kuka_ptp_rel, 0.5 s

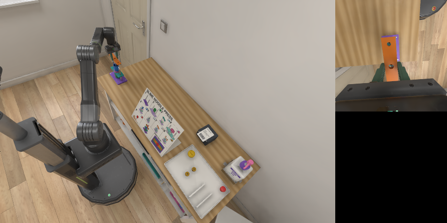R joints -57 60 35 0 85 -32, 500 556 998, 0 0 -100, -100 2 0, 33. Torso joints 462. Base. Camera 73 -548 1928, 42 38 -83, 78 -61 11

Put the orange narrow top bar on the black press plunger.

PTP_REL {A1 0.01, A2 1.07, A3 1.60, A4 0.00, A5 -2.66, A6 -0.01}
GRIP(22.7)
